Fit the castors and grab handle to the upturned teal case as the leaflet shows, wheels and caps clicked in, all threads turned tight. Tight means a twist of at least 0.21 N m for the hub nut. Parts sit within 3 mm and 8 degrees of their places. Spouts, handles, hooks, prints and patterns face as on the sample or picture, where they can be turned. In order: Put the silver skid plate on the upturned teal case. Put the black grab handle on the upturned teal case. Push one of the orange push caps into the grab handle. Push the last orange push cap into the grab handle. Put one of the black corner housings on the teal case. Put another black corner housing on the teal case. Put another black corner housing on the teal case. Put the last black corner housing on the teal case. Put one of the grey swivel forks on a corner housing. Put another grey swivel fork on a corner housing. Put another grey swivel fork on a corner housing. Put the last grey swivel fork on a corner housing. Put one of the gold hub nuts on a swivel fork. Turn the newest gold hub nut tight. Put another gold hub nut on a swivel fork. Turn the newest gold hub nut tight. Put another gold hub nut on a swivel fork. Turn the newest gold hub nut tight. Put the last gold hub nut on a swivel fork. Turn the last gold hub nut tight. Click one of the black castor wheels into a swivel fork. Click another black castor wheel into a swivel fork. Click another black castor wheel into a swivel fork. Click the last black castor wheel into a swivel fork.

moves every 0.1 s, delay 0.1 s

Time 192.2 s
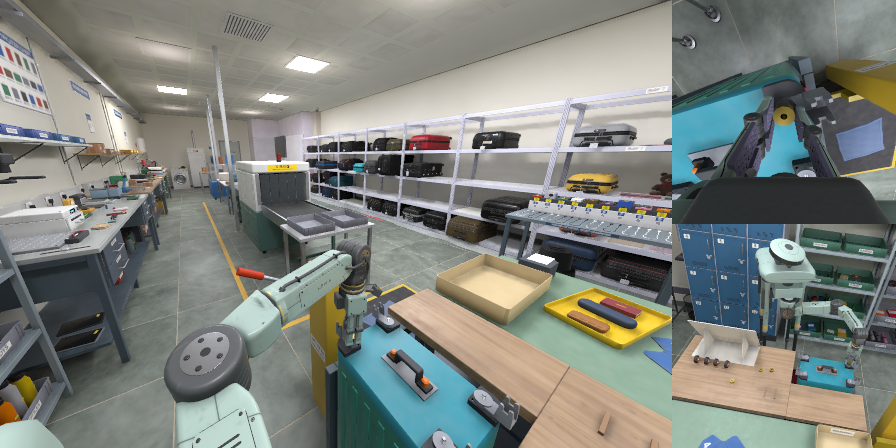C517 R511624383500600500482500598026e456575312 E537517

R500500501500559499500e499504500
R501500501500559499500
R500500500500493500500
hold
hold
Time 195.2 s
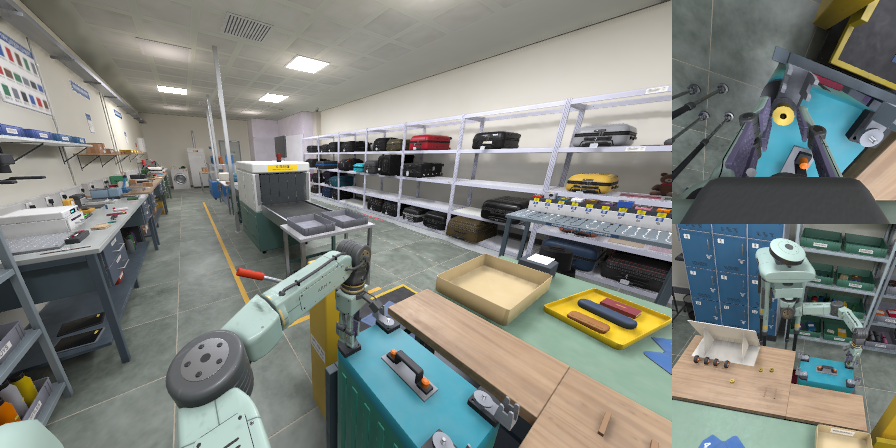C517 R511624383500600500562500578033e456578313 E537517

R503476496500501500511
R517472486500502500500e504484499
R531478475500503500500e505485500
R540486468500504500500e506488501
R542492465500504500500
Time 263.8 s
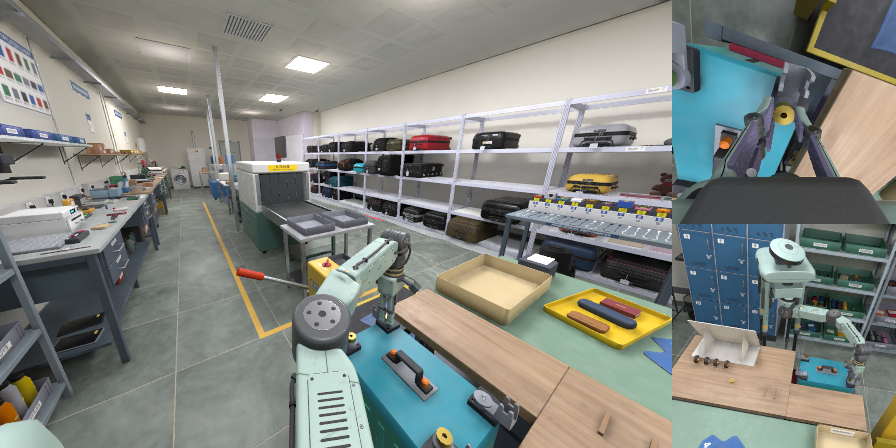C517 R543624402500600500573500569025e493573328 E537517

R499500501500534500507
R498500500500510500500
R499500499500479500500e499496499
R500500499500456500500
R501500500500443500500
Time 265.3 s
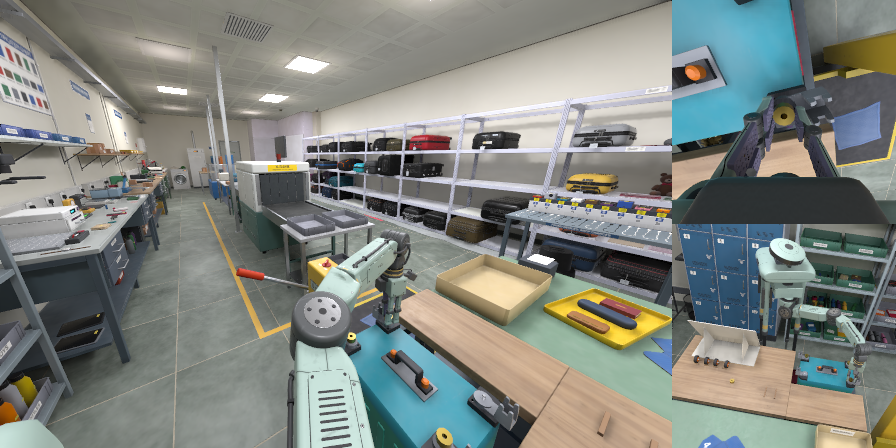C517 R542624402500600500470500595026e493571327 E537517

R500501501500559500500
R500501501500559500500
R500501501500558500500e501503501
R501501501500558500500
R500501500500554500510
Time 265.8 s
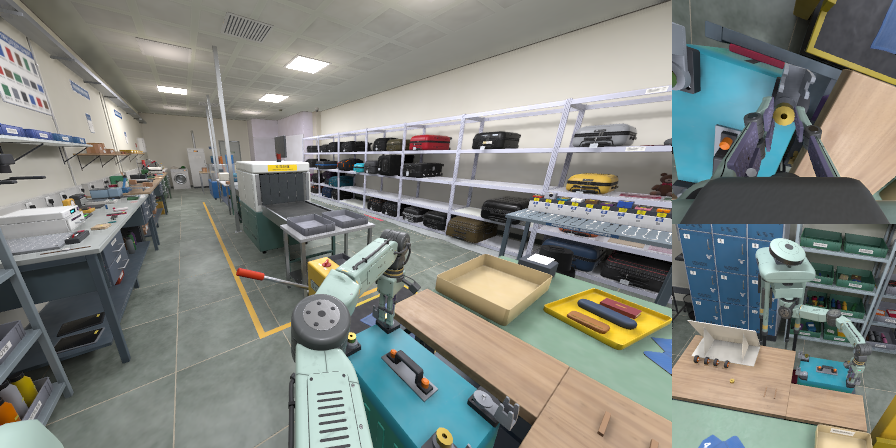C517 R542624403500600500572500569025e493573328 E537517

R500501500500535500507
R499500500500510500500
R500499500500479500500e501494499
R500499499500456500500
R500500499500445500500
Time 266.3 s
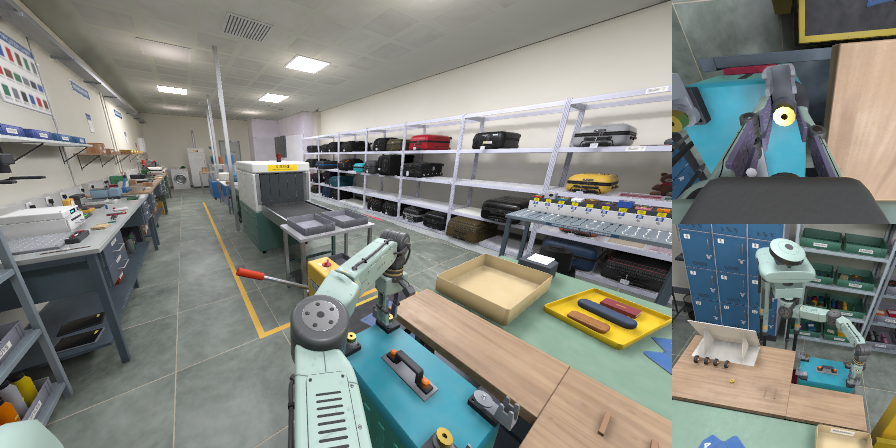C517 R542624402500600500585500553032e493573328 E537517

R500501500500441500500e499499499
R500501500500441500500
R501500500500441500500e501495499
R500500500500443500500
R500499500500446500483
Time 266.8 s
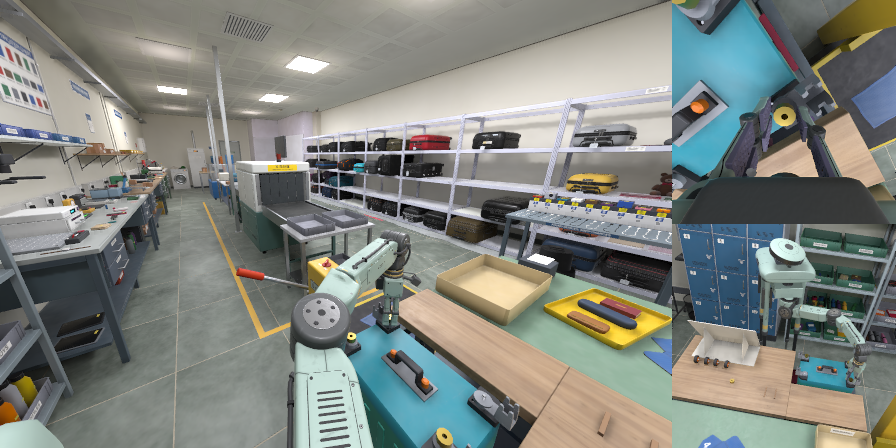C517 R542624402500600500497500600032e493572327 E537517

R500500501500465500500
R500500501500491500500e501497499
R500500501500521500500
R500500501500545500500
R501500501500557500500e500504500
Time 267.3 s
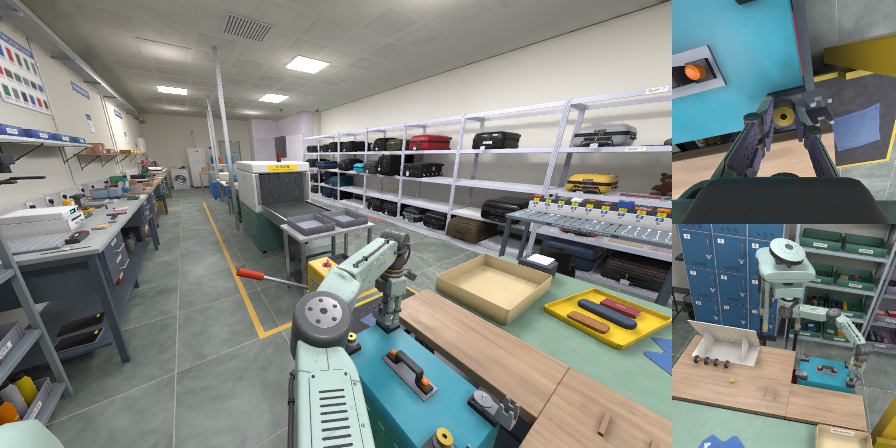C517 R542624403500600500478500597026e493571327 E537517

R501500501500558500500
R501500500500560500500e500502500
R501500500500559499500
R501500500500559499500e499502500
R500500500500555500510
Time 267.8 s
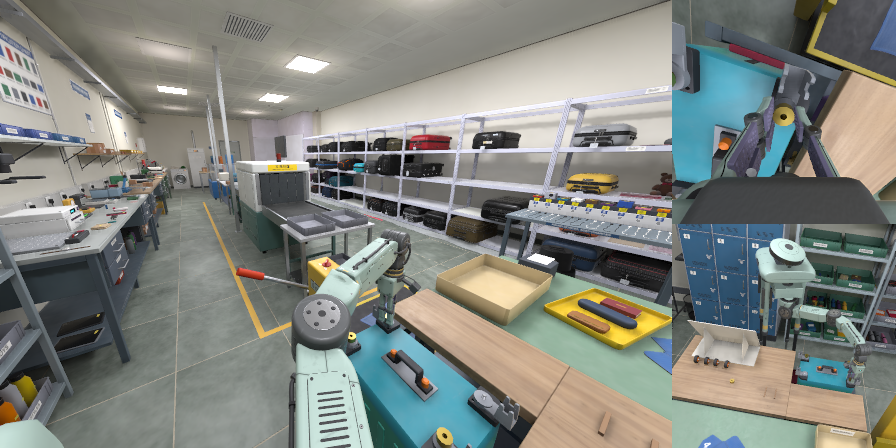C517 R542624403500600500572500569025e493573328 E537517

R500500500500534500507
R499500499500510500500
R499500499500479500500
R499500500500456500500e498497498
R500500500500444500500
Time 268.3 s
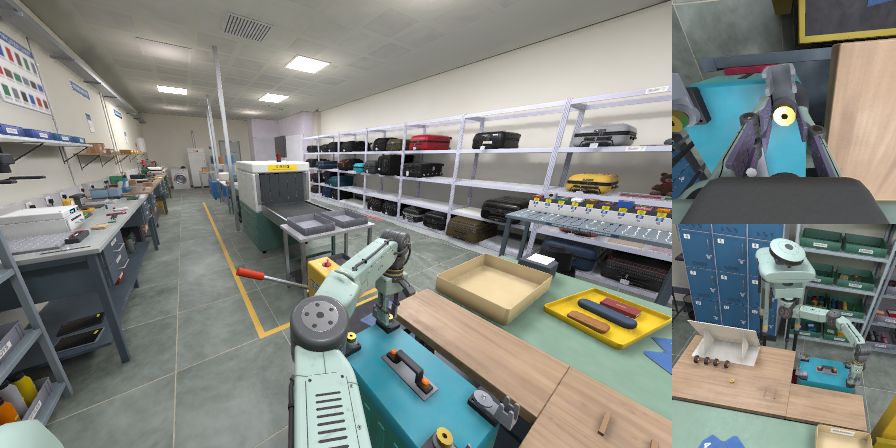C517 R542624402500600500585500553032e493574328 E537517

R500500500500441500500e501494499
R501500500500442500500
R500500500500443500500
R500500500500442500500e499496498
R500500500500446500500
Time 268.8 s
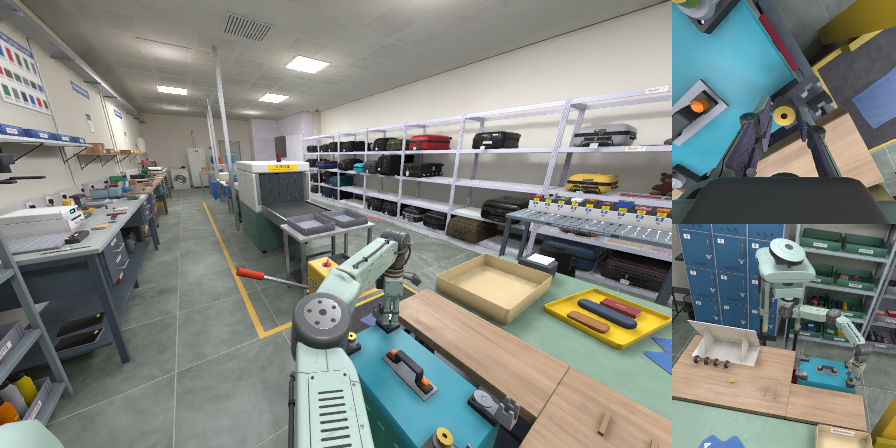C517 R542624402500600500507500600032e493572327 E537517

R500499500500465500500
R500500500500486500500
hold
hold
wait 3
R500500500500501500483
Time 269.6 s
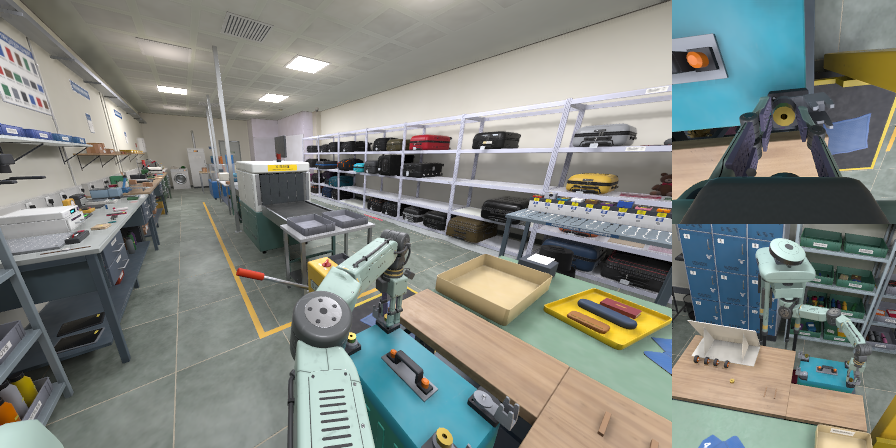C517 R542624402500600500457500590032e493571327 E537517

R500500501500505500500
R500500501500524500500
R501500500500545500500e500501500
R501500500500557500500
R501500500500557500500
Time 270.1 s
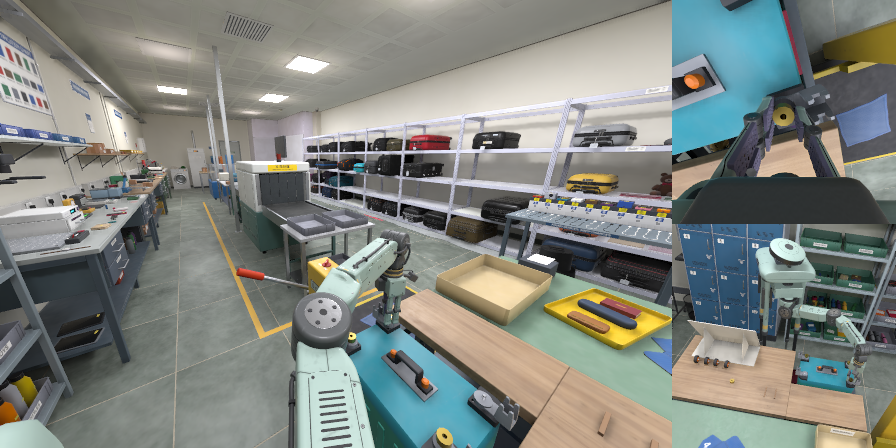C517 R542624403500600500478500598026e493572327 E537517

R500500500500558499500e498504500
R500500500500559499500
R500500500500559500500e500501500
R500500500500555500510
R500500499500535500507
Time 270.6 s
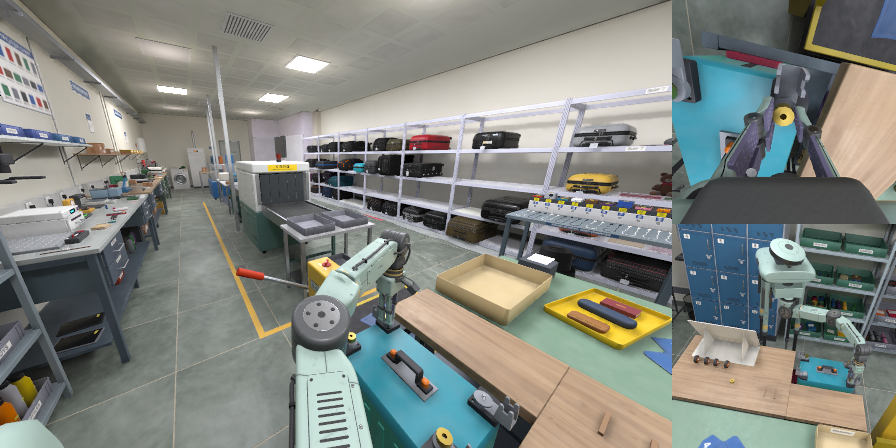C517 R542624403500600500579500561025e493573328 E537517

R499500499500509500500
R499500499500478500500
R499500500500455500500e499497499
R500500500500444500500
R501500500500443500500e501494499
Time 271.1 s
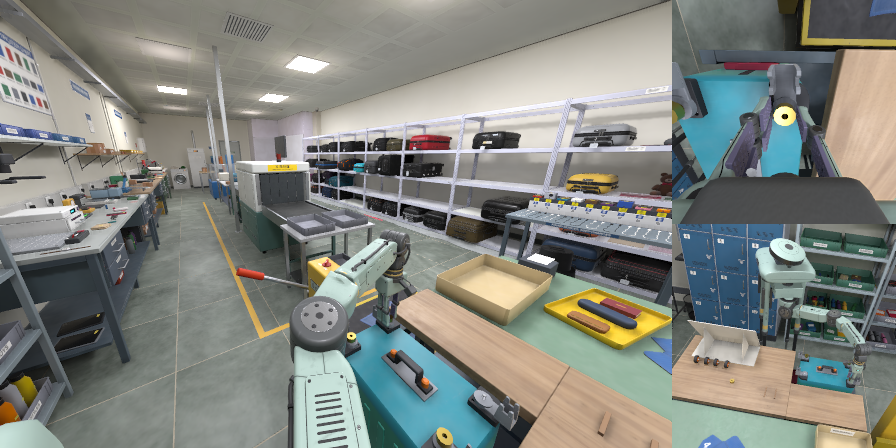C517 R542624402500600500584500554032e492574328 E537517

R501500500500441500500
R501500500500441500500
R500500500500441500500e500496499
R500500500500445500483
R500499501500465500500
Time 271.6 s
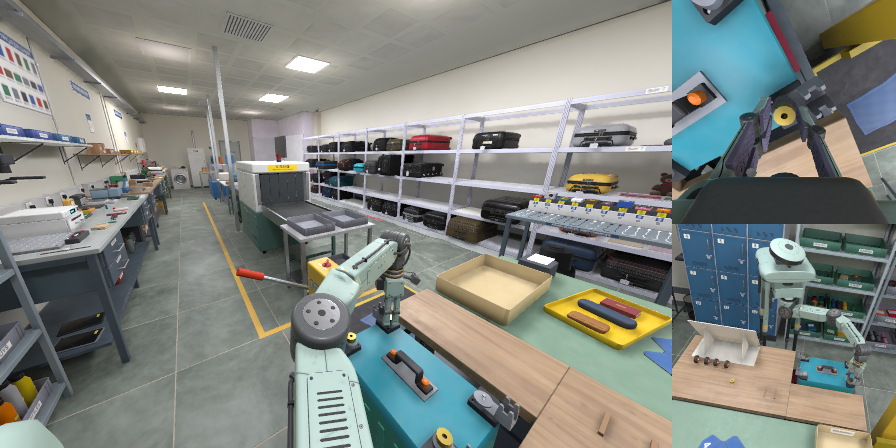C517 R542624402500600500488500599032e493572327 E537517

R500500501500491500500
R500500500500522500500
R500500500500544500500e500501500
R500500500500556500500
R500500500500559500500
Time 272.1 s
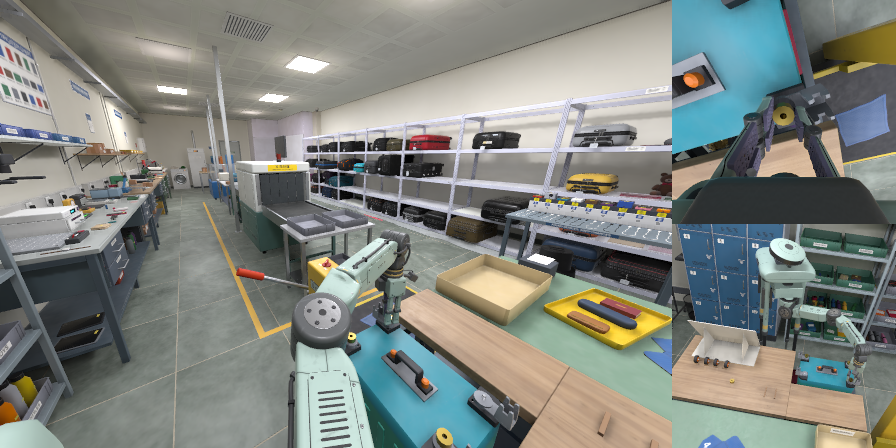C517 R542624403500600500487500599026e493572327 E537517

R500500500500558500500e500501500
R500500500500558500500
R500500500500558500500
R500500500500554500510
R499500500500534500507e499500500
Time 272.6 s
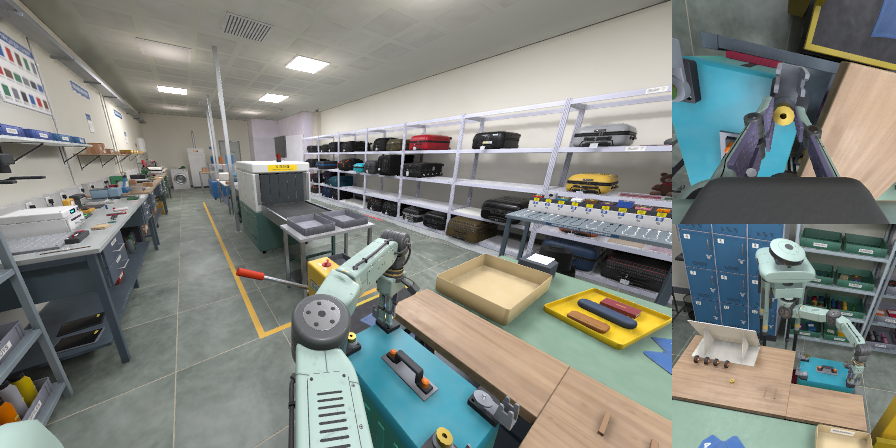C517 R543624402500600500579500561025e493573328 E537517

R498500500500509500500
R499500499500479500500
R500500499500456500500
R501500500500444500500e501496499
R501500500500441500500
